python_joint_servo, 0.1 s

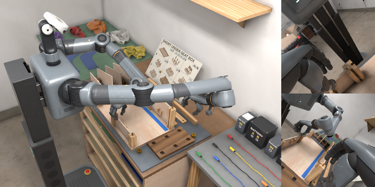R joints 87 70 -92 33 161 -115 -107, 545 -448 300, -5 31 -95, -17 93 31, 46, tips 17 16 123, 26 78 125, 6 78 125, -13 40 66. L joints 96 9 -99 73 -40 83 61, 302 -151 148, -6 1 -100, 99 -14 -6, 24, tips 17 -26 123, 25 -67 124, 6 -67 124, -14 -67 121. Torso joints 708. Base. Camera -204 -1165 1196, 42 66 -62, 84 -54 1
right.servo_j([1.517, 1.220, -1.607, 0.580, 2.811, -2.007, -1.867])
right.gripper.move(0.046)
right.move_thumb(0.017, 0.016, 0.123)
right.move_index(0.026, 0.078, 0.125)
right.move_middle(0.006, 0.078, 0.125)
right.move_ring(-0.013, 0.040, 0.066)
left.servo_j([1.682, 0.163, -1.729, 1.280, -0.695, 1.446, 1.056])
left.gripper.move(0.024)
left.move_thumb(0.017, -0.026, 0.123)
left.move_index(0.025, -0.067, 0.124)
left.move_middle(0.006, -0.067, 0.124)
left.move_ring(-0.014, -0.067, 0.121)
torso.move(0.708)
base.move(0.000, 0.000, 0.000)

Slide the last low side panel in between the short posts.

right.servo_j([1.519, 1.224, -1.608, 0.588, 2.811, -2.003, -1.865])
right.move_index(0.027, 0.078, 0.125)
right.move_ring(-0.013, 0.040, 0.067)
left.servo_j([1.677, 0.323, -1.731, 1.442, -0.730, 1.432, 1.053])
left.move_index(0.026, -0.068, 0.125)
left.move_ring(-0.015, -0.067, 0.121)
